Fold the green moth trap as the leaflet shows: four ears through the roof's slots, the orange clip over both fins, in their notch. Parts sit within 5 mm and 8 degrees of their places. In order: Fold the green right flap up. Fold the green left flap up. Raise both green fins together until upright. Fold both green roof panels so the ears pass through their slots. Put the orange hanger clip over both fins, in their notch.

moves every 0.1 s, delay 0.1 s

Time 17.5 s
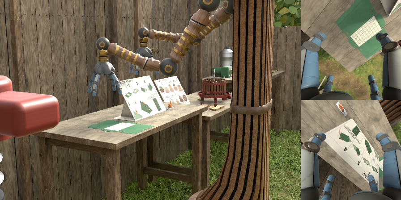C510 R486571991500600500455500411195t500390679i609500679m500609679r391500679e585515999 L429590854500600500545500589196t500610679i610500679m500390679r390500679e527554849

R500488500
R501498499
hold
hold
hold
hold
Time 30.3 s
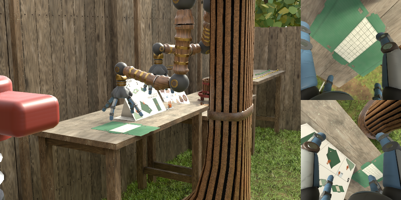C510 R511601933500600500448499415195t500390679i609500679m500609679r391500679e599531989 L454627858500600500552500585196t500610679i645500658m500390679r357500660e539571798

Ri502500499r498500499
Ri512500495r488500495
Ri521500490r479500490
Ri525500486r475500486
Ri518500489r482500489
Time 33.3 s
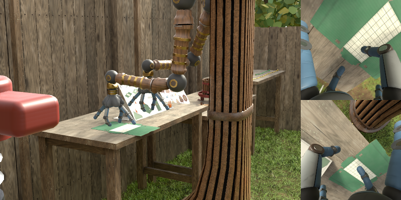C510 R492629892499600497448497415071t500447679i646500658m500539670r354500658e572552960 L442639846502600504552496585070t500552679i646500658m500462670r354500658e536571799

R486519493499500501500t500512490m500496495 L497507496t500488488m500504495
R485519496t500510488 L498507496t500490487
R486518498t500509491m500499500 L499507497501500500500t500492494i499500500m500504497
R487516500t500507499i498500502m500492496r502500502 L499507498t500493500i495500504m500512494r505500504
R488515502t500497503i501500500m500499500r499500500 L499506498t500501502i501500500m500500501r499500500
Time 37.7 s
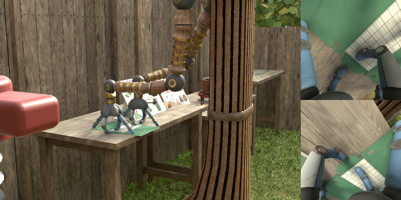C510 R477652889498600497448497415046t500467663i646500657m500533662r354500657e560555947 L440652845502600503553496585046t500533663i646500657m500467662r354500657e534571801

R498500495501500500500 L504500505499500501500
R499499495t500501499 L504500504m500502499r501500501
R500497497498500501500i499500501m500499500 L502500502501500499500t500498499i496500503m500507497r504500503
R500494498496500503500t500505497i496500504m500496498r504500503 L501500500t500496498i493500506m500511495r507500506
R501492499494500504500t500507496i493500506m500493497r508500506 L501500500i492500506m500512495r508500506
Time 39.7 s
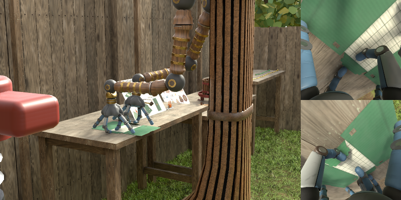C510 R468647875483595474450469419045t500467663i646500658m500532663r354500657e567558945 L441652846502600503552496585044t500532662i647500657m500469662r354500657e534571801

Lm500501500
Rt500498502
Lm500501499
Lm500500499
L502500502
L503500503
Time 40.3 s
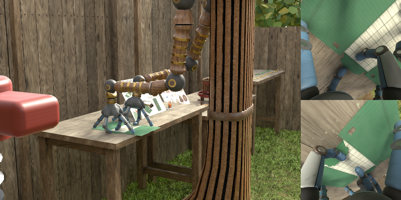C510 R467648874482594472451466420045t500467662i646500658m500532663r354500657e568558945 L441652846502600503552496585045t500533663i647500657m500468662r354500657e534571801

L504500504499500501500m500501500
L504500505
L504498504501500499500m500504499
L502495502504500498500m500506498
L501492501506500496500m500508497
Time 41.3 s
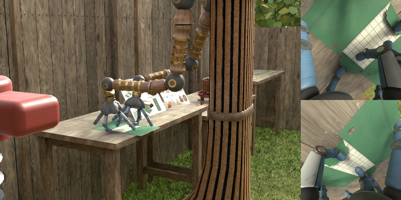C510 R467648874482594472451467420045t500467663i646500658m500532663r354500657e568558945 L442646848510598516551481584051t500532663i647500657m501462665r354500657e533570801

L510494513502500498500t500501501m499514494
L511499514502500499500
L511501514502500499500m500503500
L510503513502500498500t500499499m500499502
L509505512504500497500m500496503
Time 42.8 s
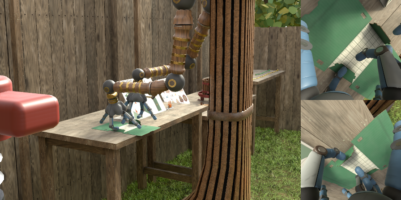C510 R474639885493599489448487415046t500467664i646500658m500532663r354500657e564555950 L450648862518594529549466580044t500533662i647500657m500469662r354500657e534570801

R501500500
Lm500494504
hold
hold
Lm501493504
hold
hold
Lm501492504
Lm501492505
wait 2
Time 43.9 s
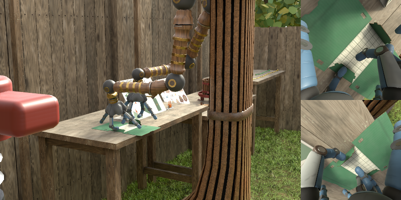C510 R474640885493599490449488415046t500467663i646500658m500532663r354500657e564555950 L451648862518594529549466580045t500533662i647500657m500468662r354500657e534570801

Lm501492505
hold
Lm501491505e496500498
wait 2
L501500498
L499495497499500501500m501491505
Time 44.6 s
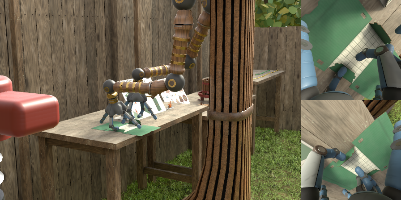C510 R474640885494599490449488415046t500467663i646500658m500532663r354500657e564555950 L450648862518594529549466580046t500533662i647500657m500467663r354500657e533571800

L498489495497500502500
L495486490494500504500
L491487485491500506500m500499500
L489487481489500506500m500504498
R502499500500501500500 L487487480490502506500m499507496
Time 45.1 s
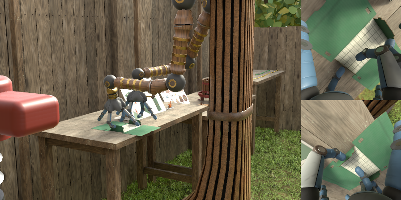C510 R474640885494599490449488415046t500467663i646500658m500532663r354500657e564555950 L446642855510598516551481584052t500532662i647500657m501461666r354500657e534571800

R508497499500508500500e506502499 L486489488493508505500t500501501
R514496499501515500500e516507495 L485493497497515503500t500501502
R517495498501518500500e521511491 L484494502499518501500m500502499e477497506
R518495496500519500500 L484495503499519501500e476496505
R518495494500519500500 L482495505499520501500t500499499
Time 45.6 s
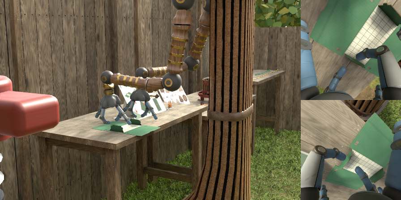C510 R481638884491599492428488431046t500467663i646500658m500532663r354500657e573559947 L438638852508599508572489569047t500533664i647500657m500467663r354500657e527569802

R518496492500518500500 L483495508499519501500
R518497491501518499500 L485496509499518501500
R518497490501518499500 L485497511499518502500t500500499
R518498487500518499500 L484497513500518502500
R517498485500519500500 L485497514500518502500
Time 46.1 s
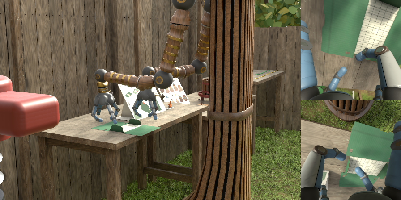C510 R490636879489599495409488461046t500467663i646500658m500532663r354500657e584563941 L428636857508600503592492539046t500532663i647500657m500467663r354500657e515566806

R517499483501519500500 L486498516500519502500
R516500482501518499500 L486499518500519502500
R515501480500518499500 L487500520500518502500
R513501478500518499500 L489500521500518502500
R509503476500518500500 L493502523500518501500
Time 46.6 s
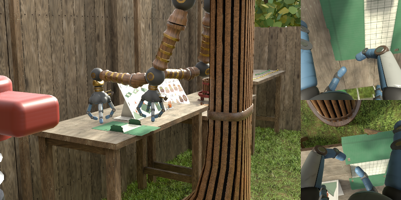C510 R498636869489599500401489495046t500467663i646500657m500532663r354500657e589567932 L420636867505600500600495504046t500533663i647500657m500467663r354500657e504562811

R506505475500518500500 L497504525501518501500
R502507474500518500500 L501507526501518501500
R498510473500518500500 L504509526501519501500
R496512473500519500500 L507511526501519501500
R494514474500519500500 L509513524500518500500
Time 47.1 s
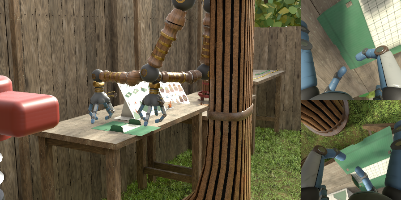C510 R498641855490599503405490531046t500467663i646500657m500532663r354500657e590570914 L420641881504600499595495469046t500533663i647500657m500467663r354500657e498558817

R492515475500518501500 L511515525500518500500
R491516477500517501500 L511516523501517501500
R495518486500511501500 L507518515501511501500
R500519494 L502518505
R502513501 L501512501
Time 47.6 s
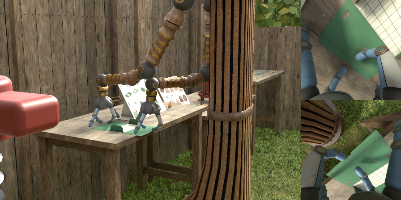C510 R495651846491599506416490553046t500467663i646500657m500532663r354500657e590570895 L423651890504600498585496447046t500533663i647500657m500467663r354500657e494555823

hold
hold
hold
R497499501 L505499496
R493499504 L508499493
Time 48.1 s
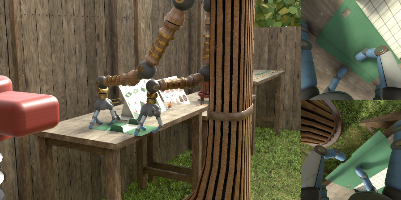C510 R494652846491599506415489552046t500467663i646500657m500532663r354500657e590571896 L424652890503600498585496448045t500533663i647500657m500468663r354500657e495556822

R492498505 L510500493501500501500
R493497505 L509499494
R496494503500500500500 L506496497500500501500e502503493
R499493502500500499500t500503499 L503494499e496500495
R500492501499500498500t500504498 L501491500499500498500m500506498
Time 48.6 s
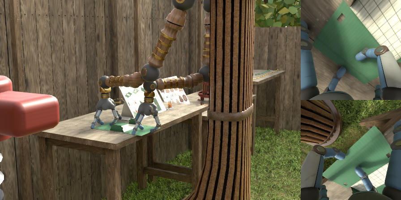C510 R491650848492600505415491552048t500464665i646500657m500532663r354500657e589570892 L427651888502600499585498448051t500533663i647500657m500462665r354500657e499559818

R501491501499500498500t500505497 L501489500497500496500m500507497
R501488501501500501500 L502487500496500494500
R501487502503500505500t500505498 L502486500496500493500m500508496
R500491502 L502490499497500495500m500509495
R500496502t500506497 Lm500510495
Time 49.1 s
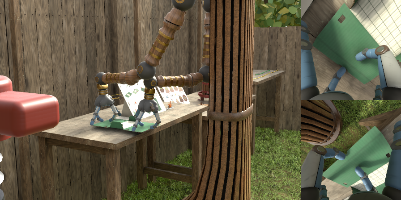C510 R491645848490599506415488551048t500464665i646500657m500532663r354500657e590571894 L426645888510599494585488448050t500533663i647500657m500463665r354500657e493555821

hold
Rt500507496 Lm500511494
R500498502501500501500 L503499499499500499500m500512493
R499492503503501505500t500508495 L503493499497500495500m500513493
R498485503505501508500t500508496 L504485498495500492500m500513493
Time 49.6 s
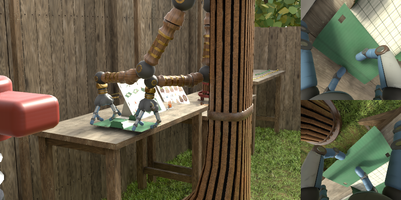C510 R492643847487599508416485551048t500464665i646500657m500532663r354500657e590571896 L426643888513599493584485448050t500533663i647500657m500463664r354500657e491554822

R496480505506500509500 L507480497494500491500m500514493
R494478507506499509500t500510496 L510479495494500491500
R491478509506499508500 L512479493494499492500m500518491
R488478510506499507500t500515494 L516480492493498492500m500522489
R485478512506498508500t500518492 L519481490493497492500m500527487
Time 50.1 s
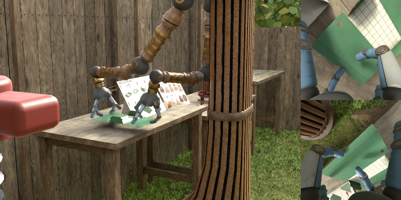C510 R489632849473595517418469548050t500462667i646500657m500532663r354500657e590571900 L429631886526595484582469451052t500532663i647500657m500461665r354500657e486549826

R484479512506497507500 L519481490493496492500t500501501m500519490
R486480508506495506500t500497501 L516479491494495494500m500496503
R486483508506496505500t500492503 L516481492494496495500t500500501m500489507e495498497
R488488508505497504500 L513486495496497496500m500490506e486494490
R491492506503498503500t500497500 L510491495497497497500t500499499m500494503e478490484
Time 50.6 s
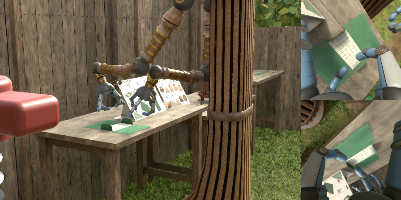C510 R480623854463590523418456538044t500468664i646500657m500533663r354500657e590571898 L438622882537590478581457461044t500533664i647500657m500470662r354500657e485550823

R492494505502498503500t500499499 L510494493497498497500e478490483
R493494505503498503500 L509495493497498497500e482492487
R491494506503498503500 L511494494497497497500e484492488
R487494508504496503500 L516493492496496496500e482489485
R484496509507496505500 L519495489494495494500e481488488
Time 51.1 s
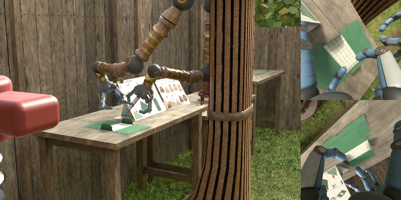C510 R473620857457587526419451532045t500467663i646500657m500533663r354500657e590571895 L445619878542587474581451467045t500532663i647500657m500467663r354500657e477546813

R485500509510496509500 L518500489492495493500e483487497
R487504508511496512500 L516505491491495491500e486487507
R489507508510497513500 L514508493492497490500e489487514
R491509508510498514500 L513509494493499490500e492488518
R492509507509499515500 L513509494494499491500e494489519
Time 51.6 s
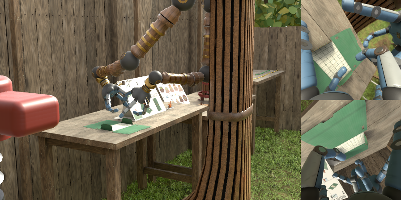C510 R465622862439570538430430516045t500467663i646500657m500533663r354500657e590571899 L453622873557574465573435480045t500532663i647500657m500467663r354500657e471540815

R492507506508500513500 L512507493495499492500e496491517
R491505506506500510500 L512506492496500494500e498494512
R491503506504499507500 L512504492497500496500e499498506
R491502507502499504500 L511504493e501502500
R492502507 L510504494500500499500e502504496
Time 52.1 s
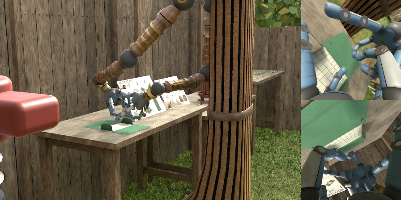C510 R458624866429555544443419508045t500467663i646500657m500533663r354500657e590571898 L459626869564566461566426486045t500532663i647500657m500467663r354500657e470539818

R493501506 L510503495e502504495
R494501506 L509502496e501503495
R494501505 L508501496e501502495
R496501503 L507500496
hold
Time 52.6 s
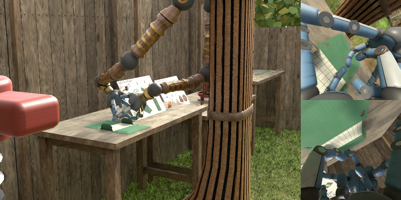C510 R454625868429555544443418508045t500467663i646500657m500533663r354500657e590571895 L463627867565565461566426485046t500532663i647500657m500467663r354500657e472542814

hold
hold
hold
Lm500501500
hold
Rt500499501
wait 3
R501499502 Lm499502499
hold
hold
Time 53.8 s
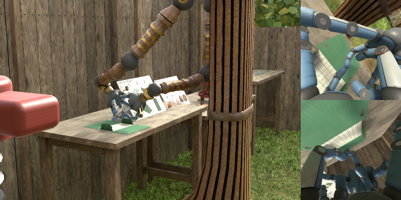C510 R454625868428555543443418508045t500467663i646500657m500533663r354500657e590571895 L463627867565565461566426485046t500532663i647500657m500467663r354500657e472542814

hold
R507497498499501498500 L495496504501500502500e492492504
R512494494498501496500 L488493509502500503500e486485507
R514493491496500494500 L483491512502500505500e483481508
R515494491494500492500 L481491513503501506500m500499500e483481507
R515495491492502490500t500501500 L477491515506502507500e486483507
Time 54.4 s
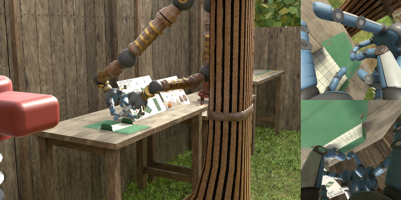C510 R459623866433562541437423512046t500467663i646500657m500533663r354500657e590571898 L457625871561570462570430483045t500532663i647500657m499468662r354500657e465535816

R514496492490504488500 L474494516508503508500e489486507
R511497492488505487500 L474496516509504508500
R510498493488505488500 L474497516509505508500
R510500494488506488500e497498476 L474499517510506509500
R510503494488507488500 L473501518511507511500
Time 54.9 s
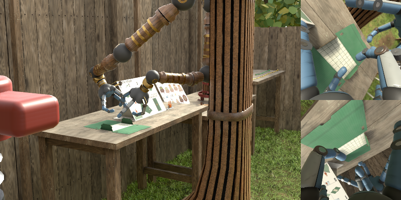C510 R466623861452582531424443530045t500468663i646500657m500533663r354500657e590570890 L442623879548582469577444468046t500533663i647500657m499467663r354500657e460529818

R510503493488508488500 L473503518512507512500
R511504492488507488500 L473505518512507512500
R512505492488507487500 L472506520512507513500
R513507490489507487500 L471506521512506514500
R514508489490505488500e489492476 L471507521511505514500
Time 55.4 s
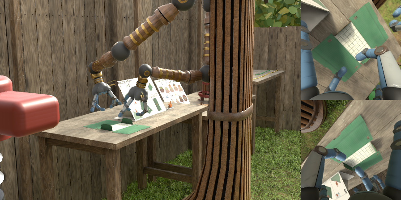C510 R472626856477596516419472551045t500468663i646500657m500533663r354500657e588567875 L425626890524596483580470448046t500533663i647500657m499467663r354500657e459528816

R514509490491504488500e489493482 L473509520510504513500
R513509490492503490500 L476510519509503511500
R511509490493502492500 L480509516508501509500
R507505494496501495500 L489505510505501506500
R504501498
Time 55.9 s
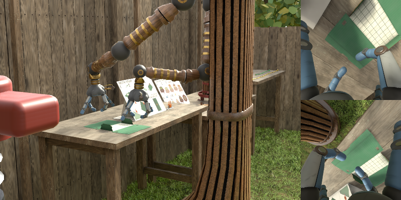C510 R479631850496600503419495558045t500468663i646500657m500533663r354500657e584565868 L410631900505600497581494441046t500532663i647500657m499467663r354500657e459527818

hold
hold
hold
hold
hold
L502499501
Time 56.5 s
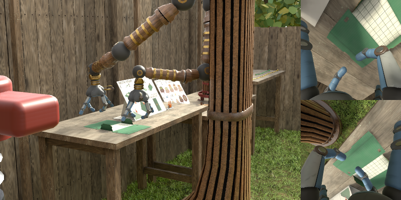C510 R479632850497600503419496558045t500468663i646500657m500533663r354500657e584565868 L410632900504600498580496441046t500533663i647500657m499467663r354500657e459528817

hold
L502499500
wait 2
R501501501 L502501500
R501508501e497507498 L502507500e500507504
R501516500e497516498 L501516500e500515504
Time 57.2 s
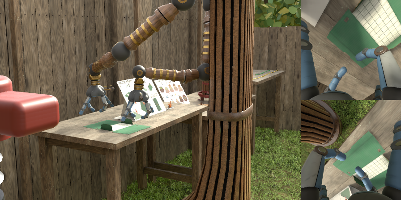C510 R479632850497600503419496558045t500468663i646500657m500533663r354500657e584566868 L410632900504600498580496441046t500533663i647500657m499467663r354500657e459529817

R501522500e498521498 L501523500e500520505
R501524501e498520498 L501524501e501521506
R502522501e498520498 L501521500e501520504
R502520500e498520498 L502519500e500520503
R502519500e498520498 L502518500e500520502
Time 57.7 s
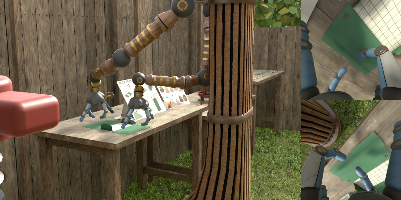C510 R479645850497600503419496558045t500468663i646500657m500533663r354500657e584577868 L410645900504600498580496441046t500532663i647500657m499467663r354500657e460541818

R502516500e497520498 L502515500e499519501
R502508500e497514498 L501508500e498513501
Re497505498
hold
hold
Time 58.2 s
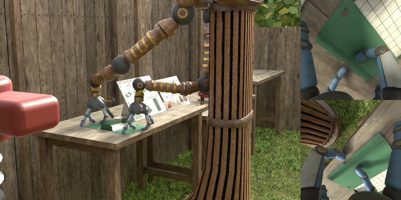C510 R479650850497600503419496558045t500468663i646500657m500533663r354500657e584583868 L410650900504600498580496441046t500533663i647500657m499467663r354500657e459547817

R501500501
R501500501
R500502502 L501501501500499501500
R500505504499501500500 L500503502
R500505504 L501504502
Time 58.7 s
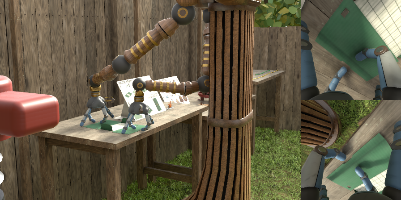C510 R479651850497600502419496558045t500468663i646500657m500533663r354500657e584583868 L410651901503600498581497441046t500533663i647500657m499467663r354500657e460547818

R500503502 L502503501
R498501503 L505501498
R494501506t500499500 L508499495
R492501507500500499500 L509500493500500501500m501500501
R493501506499500499500 L509500494501500502500
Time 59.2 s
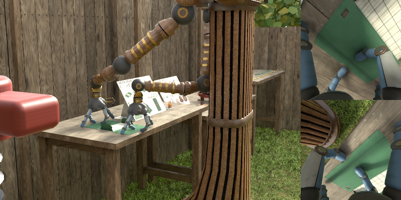C510 R477652852497600502419497559044t500468663i646500657m500532662r354500657e581582866 L412652900503600498581497441046t500532663i647500657m499467662r354500657e460549815

R496498505499500499500m500502501 L506497496t500501501
R499495503500500500500 L505494498m500502499
R501491501502500502500t500503499 L503492500498500498500m500505497
R501489501503500504500t500504498 L502489500497500497500
R501487501504500505500t500505497e506504508 L502487500496500495500m499507497
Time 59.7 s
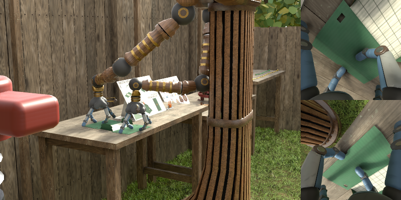C510 R475650853497600502419497559049t500464665i646500657m500533663r354500657e581582865 L413650899502600498581497441050t500533663i647500657m500463665r354500657e460549813

R501486501505500506500e508505510 L502485500495500493500m499508496
R501489501504500505500t500505498e506503506 L502489500496500495500m499509496
Rt500505498 L503495500498500498500
Lm500509496
Rt500506497 Lm501510495
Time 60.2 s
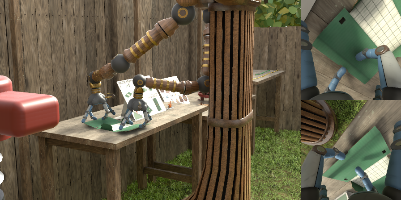C510 R475645853490599507420488558048t500465664i646500657m500533663r354500657e584584869 L413645899509599493580488442049t500533663i647500657m499464664r354500657e458545817

R500499502
R500497502501500502500 L503498500499500499500m501510495
R499491503503500505500t500507497 L504491499496500495500m501511495
R498484504505500508500 L505484498494500492500m501511495
R497480505506500509500 L507480498493499492500m500511494
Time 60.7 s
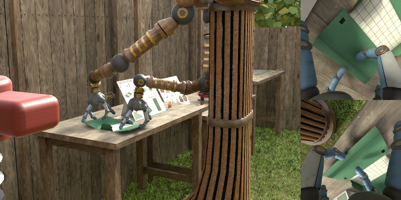C510 R475642853486599510420483558048t500465664i646500657m500533663r354500657e586585871 L413642898514599490580483442048t500533663i647500657m500465664r354500657e457542822

R495479506507500508500t500507497 L508478497494499492500m500511494
R493478507506499507500 L511478494494499492500
R494480505505498506500t500500499 L509479494495498494500m500501500e495488509
R497488504t500496501 L506487497497499497500m500494504
R500496502 L503495499m500493504
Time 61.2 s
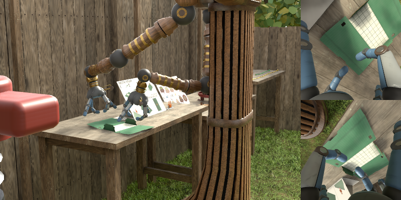C510 R471632856473595519422467554042t500471661i646500657m500533663r354500657e588585873 L417631896526595481578468446039t500533663i647500657m500474659r354500657e455537825

L502499500499500499500
Lm500497501
Rt500499500
R503500498 L501499501500500501500
R510504492498501498500 L500503502502501503500
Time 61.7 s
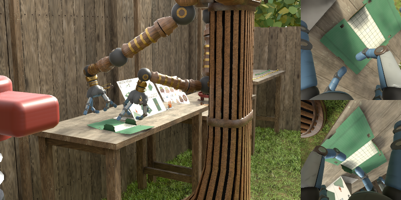C510 R471631857473594519423467554046t500467663i646500657m500533663r354500657e588585873 L418631896527594480578467447046t500533663i647500657m500468662r354500657e455537826

R517509487496502495500e500500500 L499508503504502505500
R518513485496502494500 L499512503505502506500
R517516486496502495500 L500515504505502506500
R515518486495502494500 L501517504505501506500
R513519489495502494500 L501518504505501506500
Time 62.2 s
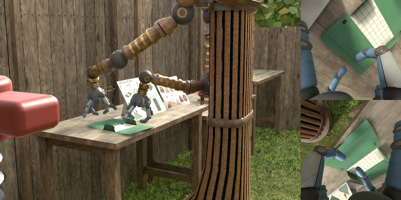C510 R479638849482597514422477558046t500467663i646500657m500533663r354500657e589585873 L416638898517598486578478442046t500533663i647500657m500467662r354500657e456542820

R510520490495502494500 L502520503505502505500
R508520493495502495500e496499496 L502520501504502505500
R504518497495501496500 L503518500504502505500
R502514500497501497500 L503513500503501504500
R501506500498501498500 L502506500502501503500
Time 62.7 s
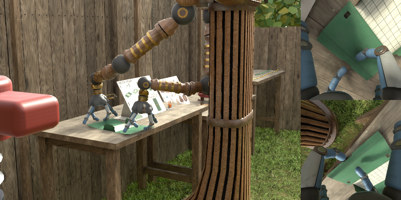C510 R483649845492599506422490562046t500467663i646500657m500533663r354500657e588585871 L416648899508599494578490438046t500533663i647500657m500467662r354500657e460548816

hold
hold
hold
hold
R501500501 L502499500
R498500503 L505499497
